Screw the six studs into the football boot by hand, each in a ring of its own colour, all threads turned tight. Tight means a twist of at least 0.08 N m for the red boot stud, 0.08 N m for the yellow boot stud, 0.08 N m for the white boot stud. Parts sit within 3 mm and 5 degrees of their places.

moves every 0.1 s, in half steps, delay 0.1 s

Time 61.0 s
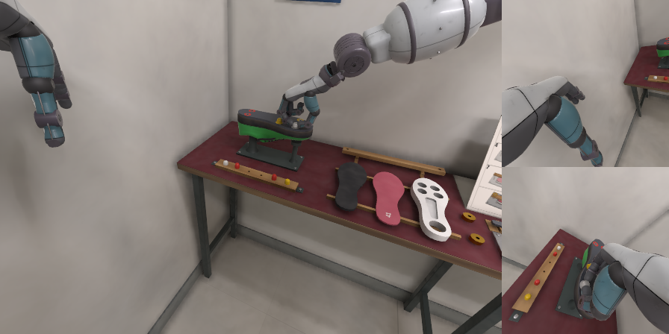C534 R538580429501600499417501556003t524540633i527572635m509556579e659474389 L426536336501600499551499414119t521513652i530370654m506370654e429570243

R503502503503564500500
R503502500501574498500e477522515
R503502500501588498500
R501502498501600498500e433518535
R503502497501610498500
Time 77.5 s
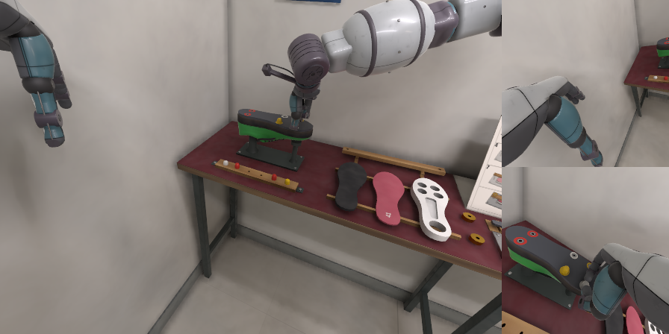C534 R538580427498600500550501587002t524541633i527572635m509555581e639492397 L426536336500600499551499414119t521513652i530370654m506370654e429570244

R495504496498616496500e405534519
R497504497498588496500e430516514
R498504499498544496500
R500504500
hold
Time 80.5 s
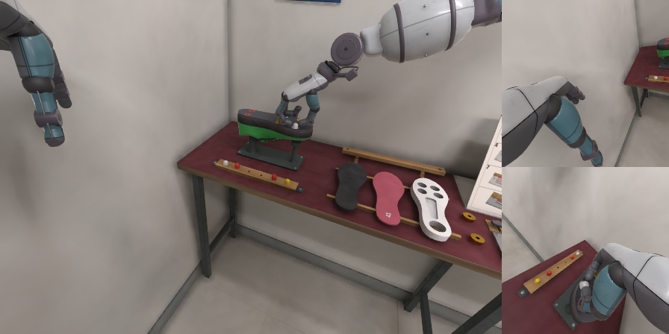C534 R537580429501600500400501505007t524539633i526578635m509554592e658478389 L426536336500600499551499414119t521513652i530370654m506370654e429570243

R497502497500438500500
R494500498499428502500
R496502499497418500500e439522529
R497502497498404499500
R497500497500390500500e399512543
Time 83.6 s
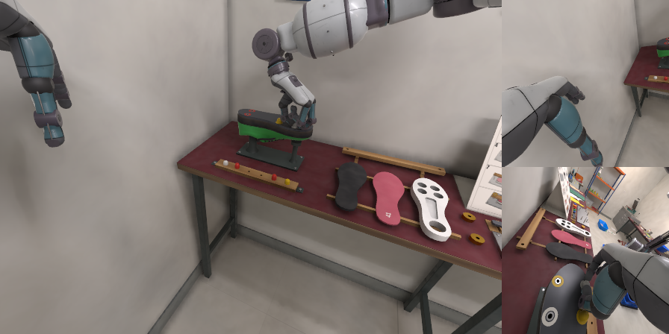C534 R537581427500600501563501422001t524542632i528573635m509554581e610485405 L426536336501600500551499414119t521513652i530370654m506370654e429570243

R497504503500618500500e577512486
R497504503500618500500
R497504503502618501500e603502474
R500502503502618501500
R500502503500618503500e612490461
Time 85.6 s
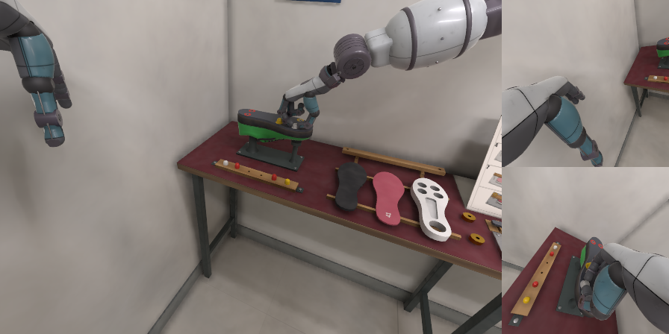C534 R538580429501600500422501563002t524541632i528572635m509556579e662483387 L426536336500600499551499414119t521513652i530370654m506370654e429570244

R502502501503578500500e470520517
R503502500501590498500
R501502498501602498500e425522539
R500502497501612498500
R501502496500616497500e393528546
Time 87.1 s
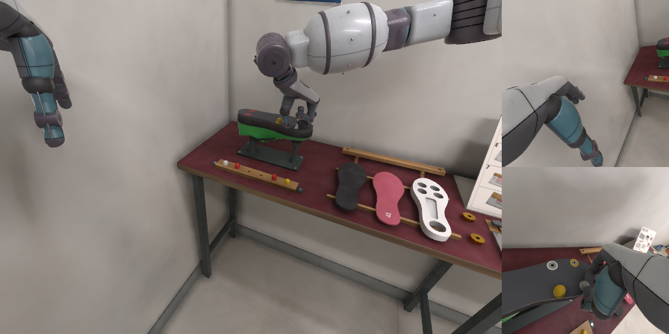C534 R538581427499600501594501533002t520542632i527572634m509556579e621498402 L426536336500600499551499414119t521513652i530370654m506370654e429570243

R499502502t500499500i500500501
Ri500501500
Rt500499500
Rt500498500i500502500
Rt500497500i499503500
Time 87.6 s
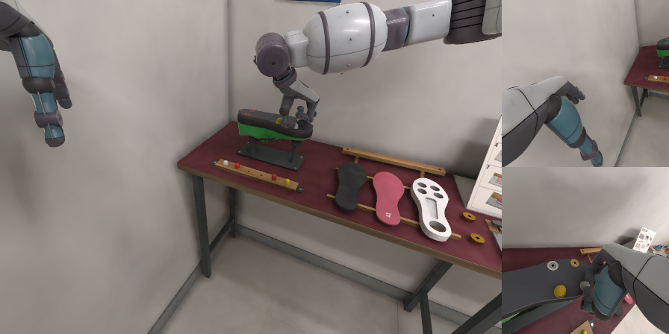C534 R538581427499600500594501533004t519540632i527573634m509556579e620498402 L426536336501600499551499414119t521513652i530370654m506370654e429570243

Rt501493500i499508500m500499503
Rt503494501m500499507
Rt503497501i499505501m500500507
Rt503500501m500500508
R500498500m500500507e496492502
R500496500i500501500m500499506e495484503
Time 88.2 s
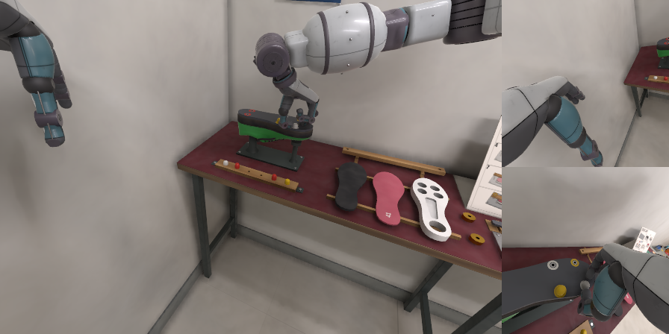C534 R538581427499600500594501533013t522534633i526581635m509555587e620498402 L426536336500600499551499414119t521513652i530370654m506370654e429570243

R500490500t501500500e496478505
R500486497e496476505
R495480478500490500500e500478503
R489476454500476500500e507480501
R486488420498454499500e511486499
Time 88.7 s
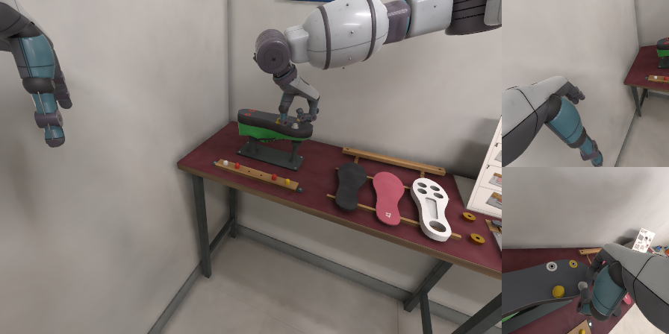C534 R538578425499600500594501535013t524535633i526582635m509554592e620492403 L426536336500600499551499414119t521513652i530370654m506370654e429570244

R481502398498432499500e515490497
R484530395500418500500e519500496
R491560409499416502500e524510494
R502594442497416500500e537526490
R508608478497418500500e554536483
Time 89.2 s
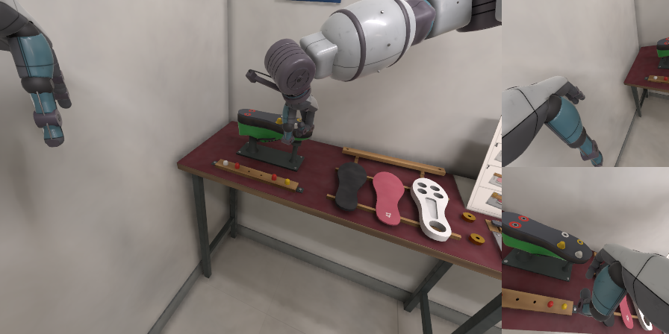C534 R534582402500600500558500581013t524535633i526582635m509554592e624491402 L426536336501600499551499414119t521513652i530370654m506370654e429570243

R510604501499428502500e556530480
R509588508500440503500e548518483
R505568510500458503500e532512487
R503558505499474502500e518516491
R502536504e510512495
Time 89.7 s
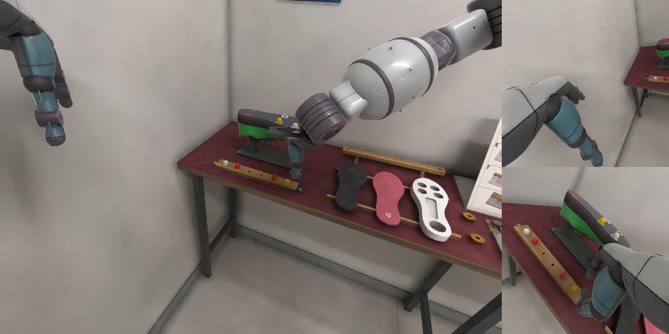C534 R536605400501600500503500600013t524535633i526582635m509554592e633497399 L426536336501600499551499414119t521513652i530370654m506370654e429570243

Re504506498
R500502503500500503500
hold
R500500500
hold
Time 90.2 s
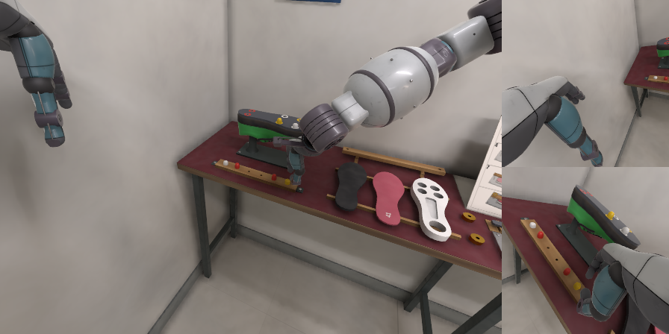C534 R536610400500600499498501600013t524535633i526582635m509554592e634499398 L426536336500600499551499414119t521513652i530370654m506370654e429570243

hold
hold
R494512500
R490522499
R487530500
R490530502
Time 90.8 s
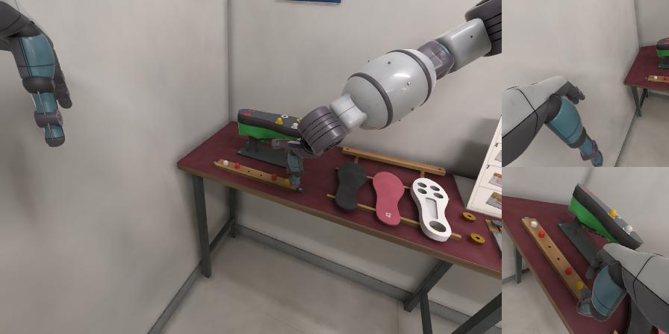C534 R535612400500600499498501600013t524535633i526582635m509554592e633501398 L426536336500600499551499414119t521513652i530370654m506370654e429570243

R494526500
R498518499e489506501
R500508500
hold
hold
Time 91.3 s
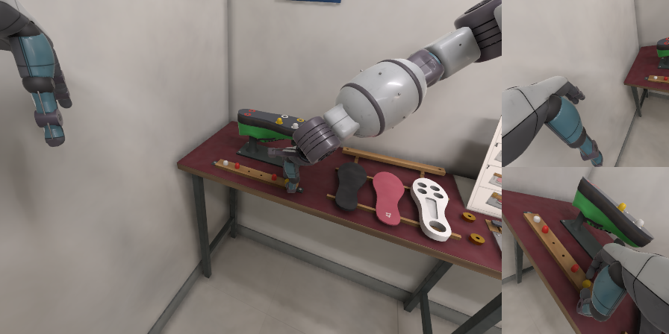C534 R533617400500600500498500600013t524535633i526582635m509554592e630503399 L426536336500600499551499414119t521513652i530370654m506370654e429570243

hold
hold
Rt500504500i500497501
Rt500505500i500496501
Ri500496501
Ri500495501
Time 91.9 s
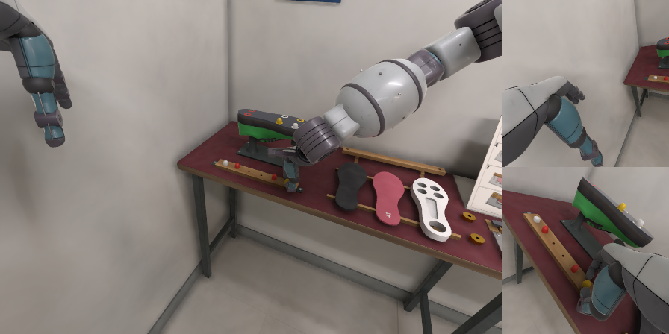C534 R533617400500600500498500600009t524537633i526579635m509554592e630503399 L426536336501600499551499414119t521513652i530370654m506370654e429570243

Rt500501500i500495501
Rt500501500i501495500
Rt500503500i501495500
Rt500500499i500499499
Rt500502498i500498499m500500497
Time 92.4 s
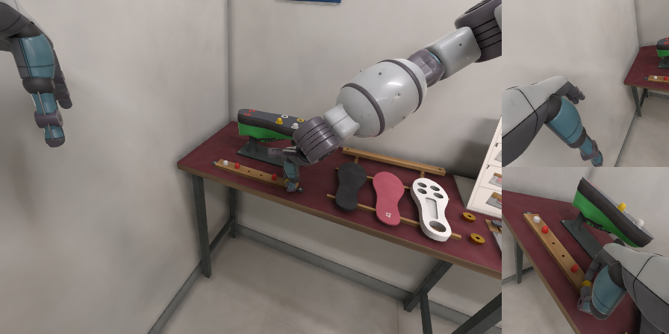C534 R533617400500600500498500600003t524540634i527573635m509554592e630503399 L426536336501600499551499414119t521513652i530370654m506370654e429570243

Rt501504497i501496498m500499496
hold
Rt501505499i501495499m500500496
Rm500500496
Rm500500496
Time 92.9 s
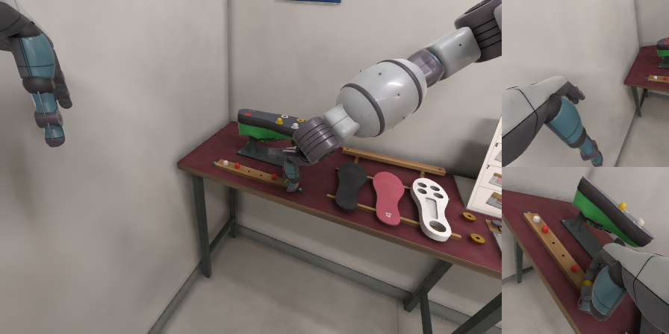C534 R533617400500600499498501600002t524541632i527573635m509553588e630503399 L426536336501600499551499414119t521513652i530370654m506370654e429570243

Rm500500496
R501500498m500500496
R501494498
R498486499m500501497
R498480499t501505498i501494497
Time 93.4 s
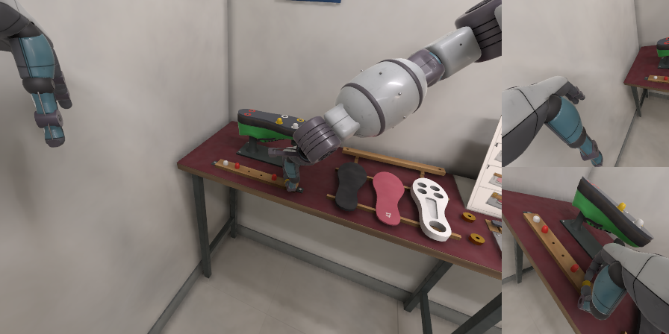C534 R533617400500600499498501600002t524541633i527573635m509553582e630503399 L426536336501600499551499414119t521513652i530370654m506370654e429570243

R500468500500492500500
R500452500500478500500t500505498m500502498e530462499
R499434502500454500500e553440493
R500426503498426499500e581424482
R502422504498408499500e597416469
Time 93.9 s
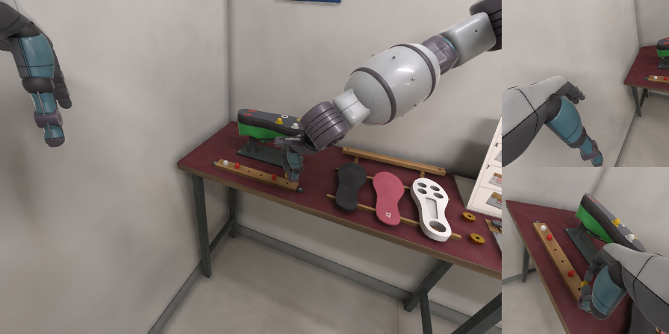C534 R533607400500600500482500598002t524542633i527572635m509556578e636496398 L426536336501600499551499414119t521513652i530370654m506370654e429570243

R503424505499402502500e591414464
R502430507497410503500e570418467
R501446508496428502500e541428479
R498456512497442500500e520438488
R500462513497448500500e509446492
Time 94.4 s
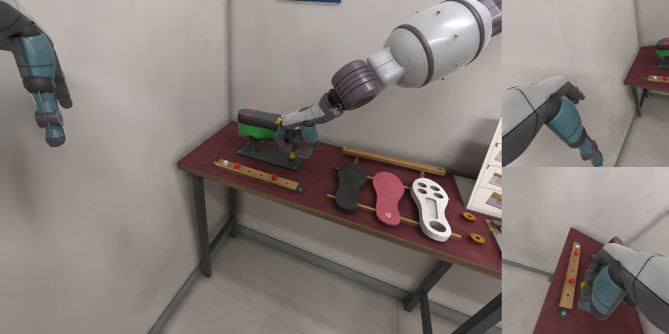C534 R534589401501600501419500558002t524542633i527572635m509556578e654475391 L426536336500600500551499414119t521513652i530370654m506370654e429570243

R500462513497452500500e505450494
R502470513497460500500e493452499
R502478513497466500500e478442505
R501482514497470500500e471442507
R498480514497472500500e475456505
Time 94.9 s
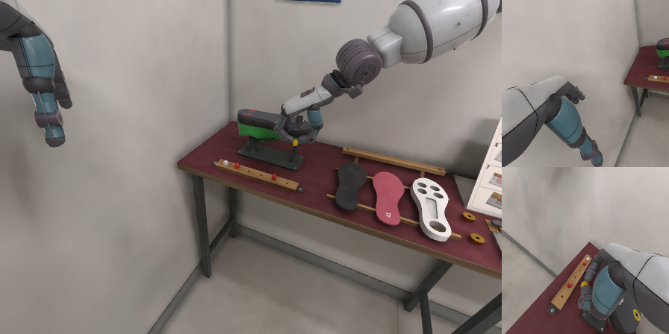C534 R534581404501600500403501523002t524542633i527572635m509556578e654463390 L426536336500600499551499414119t521513652i530370654m506370654e429570243

R501484514498472499500e493486502
R502482513500472500500i500495498e514516496
R502482513500470500500t501504498e526544493
R503478521500462500500e529564493
R507480526498452499500t501505498i501494498e520574498
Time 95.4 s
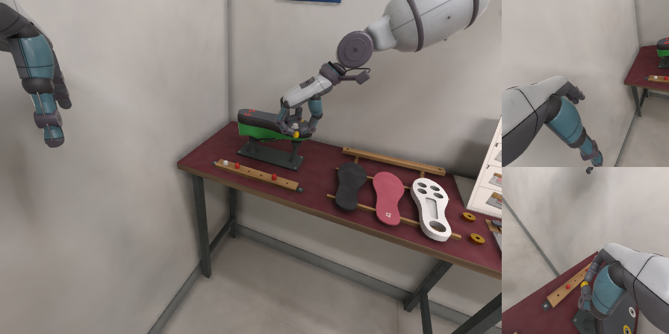C534 R534575408501600501400501498002t524542633i527572635m509556578e654461390 L426536336501600500551499414119t521513652i530370654m506370654e429570244

R507478532497448500500e505562504
R505476538499446502500t501506498i501494497e481536513
R506478549499434502500e455520525
R506480558500420500500e429516537
R509488567498410499500e404514545
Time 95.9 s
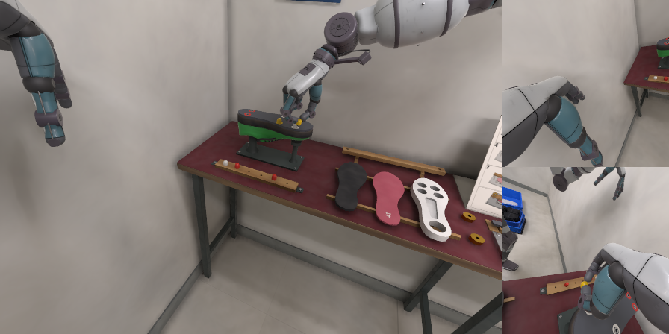C534 R536570417500600501412500452002t525541633i527572636m509556578e653474392 L426536336500600499551499414119t521513652i530370654m506370654e429570244

R509496576500404497500e383512548
R508502577500404497500e376510542
R507510569500412497500e379510534
R506514555503428497500e400508526
R506518542504444495500e422506518
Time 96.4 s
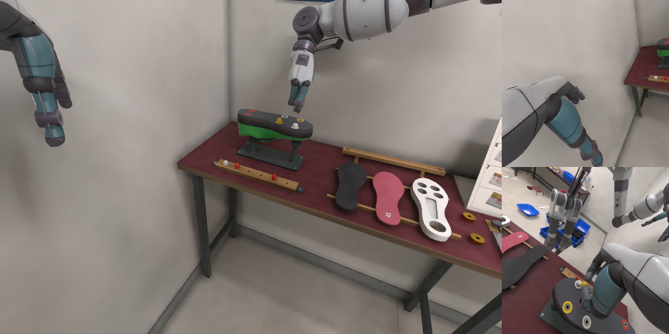C534 R538569435498600499474499403002t525541633i527572636m509556578e627478402 L426536336500600499551499414119t521513652i530370654m506370654e429570243

R505524531504464495500
R505530525504480495500
R504526517503492497500
hold
hold
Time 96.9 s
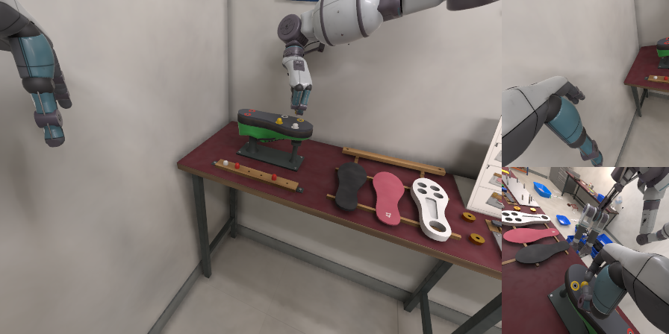C534 R539575442499600500503500400002t525541633i527572636m509556578e615481405 L426536336500600499551499414119t521513652i530370654m506370654e429570244

R500500500
hold
hold
hold
R510506495
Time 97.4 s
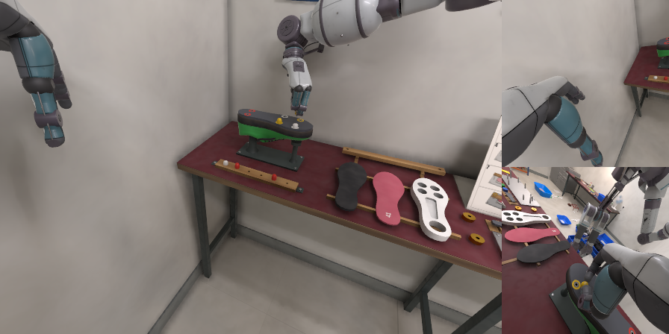C534 R539575443500600501503501400002t525541633i527572636m509556578e614481405 L426536336501600499551499414119t521513652i530370654m506370654e429570243

R519510493
R519514493
R511514496
hold
hold
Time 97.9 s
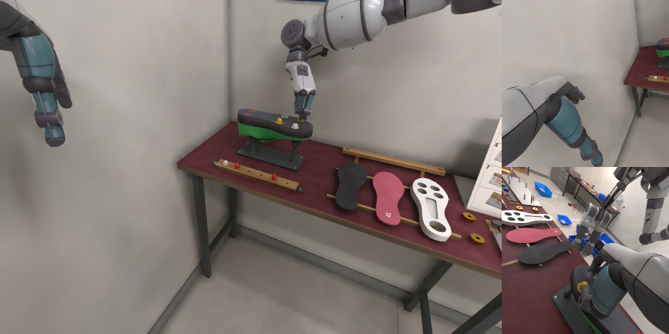C534 R543578441500600501503501400002t525541633i527572636m509556578e617482404 L426536336500600499551499414119t521513652i530370654m506370654e429570244

hold
hold
hold
R500502500
R498504499
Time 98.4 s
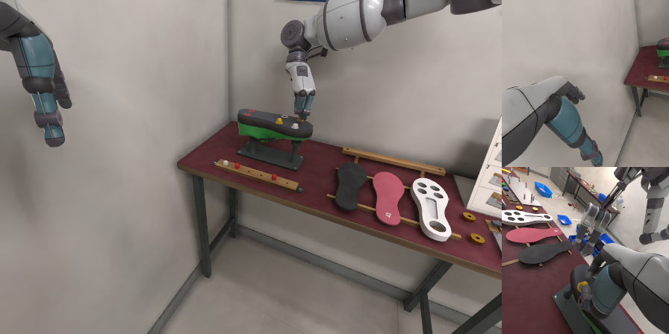C534 R543578441500600501503501400002t525541633i527572636m509556578e617482404 L426536336501600499551499414119t521513652i530370654m506370654e429570244

R496508499
R498508499
R500510500
R502510501
R500508500
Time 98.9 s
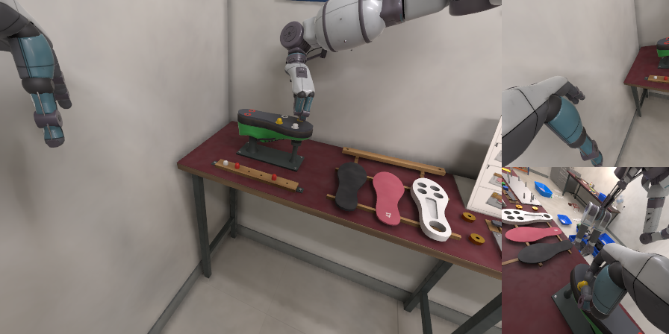C534 R542579441500600501503501400002t525541634i527571635m509556578e617483404 L426536336501600499551499414119t521513652i530370654m506370654e429570243

Rt501505498e497494500
Rt501506498
hold
hold
R502504501500548500500
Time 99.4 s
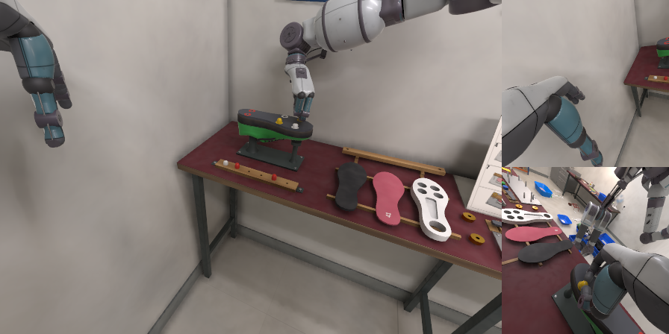C534 R542579441500600501503501400002t525541634i527571635m509556578e616482404 L426536336501600499551499414119t521513652i530370654m506370654e429570243

R500504503500598500500e582504483
R505504504500624500500
R506502502499624502500e621490466
R507502501500620503500
R507502501500616503500e611478455
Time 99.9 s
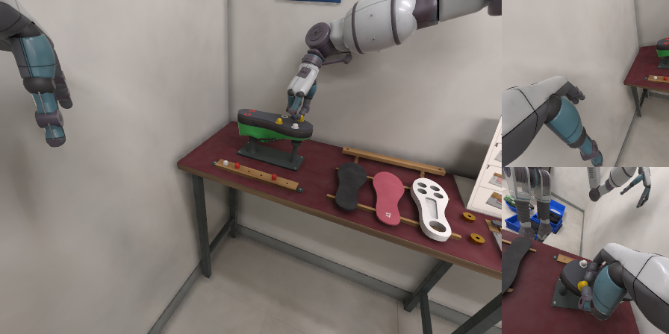C534 R542579443502600501426502433002t523541634i527570635m509556578e634482400 L426536336501600499551499414119t521513652i530370654m506370654e429570243

R507502498500600503500
R507502498500582503500
R505502497500572503500e546466476
R505502497502566501500
R504502495502554501500
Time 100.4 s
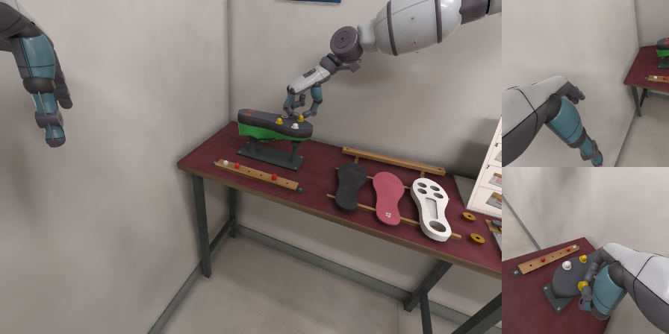C534 R543579444501600499400501505002t523541634i527571635m509556578e653475392 L426536336501600499551499414119t521513652i530370654m506370654e429570243

R501502496502542501500e501454496
R501502496502538501500
R501502496500536500500e489456501
R501502496500536500500e496476499
R501502496501536498500t503507497i501495498e505498497
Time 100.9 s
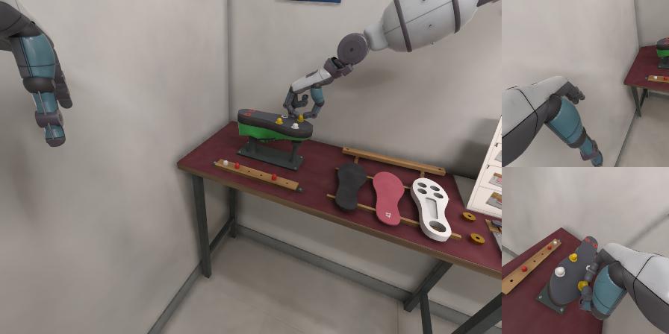C534 R544579444500600499409501540002t523541634i527571635m509556578e654464391 L426536336500600499551499414119t521513652i530370654m506370654e429570244

R501502496501538498500e519524493
R501504496500544500500e530554489
R501502496500552500500e536570486
R501502496503558500500
R500502497503560500500
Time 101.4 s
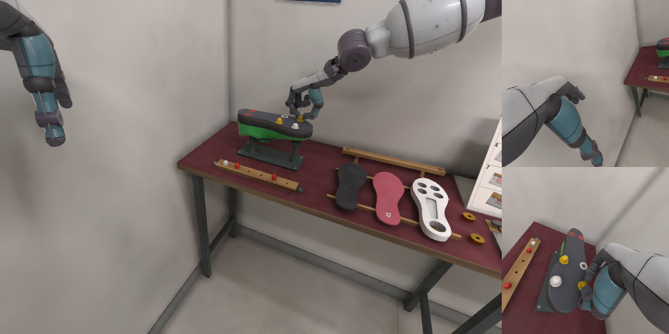C534 R545579444501600498431501572002t523541634i527571635m509556578e659471388 L426536336500600499551499414119t521513652i530370654m506370654e429570243

R501502496503572500500
R500502494501584498500
R500502494501596498500e440514533
R497502495501610498500
R495502493503620497500e392514550
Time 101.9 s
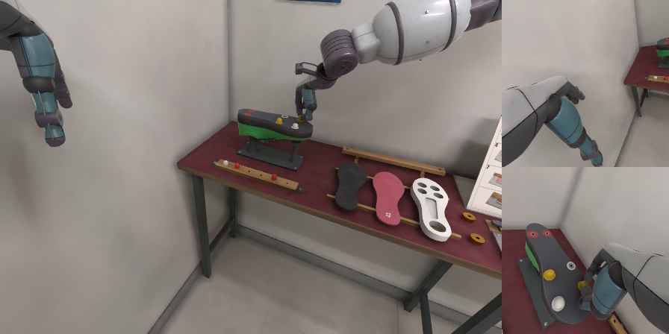C534 R546579443499600499495501600002t524541634i527571635m509556578e654478392 L426536336500600499551499414119t521513652i530370654m506370654e429570244

R494502495501624496500e381516548
R494502495501624496500e377512543
R493502496501624496500e384516535
R493502499500626497500e397526526
R492502501498626496500
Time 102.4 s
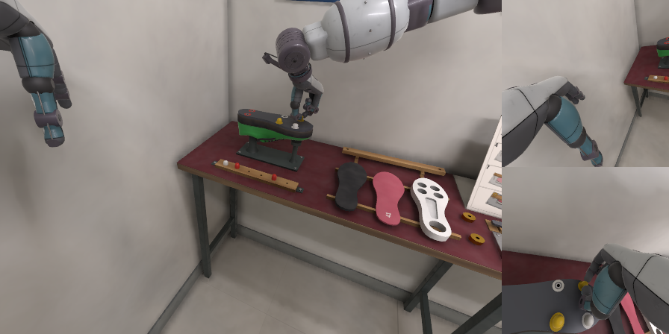C534 R545579441498600500586502550002t523541634i527571635m509556578e628482402 L426536336500600499551499414119t521513652i530370654m506370654e428570244

R493502502498610496500e430524512
R496502502498566496500
hold
hold
R500504503t504505498i501495498
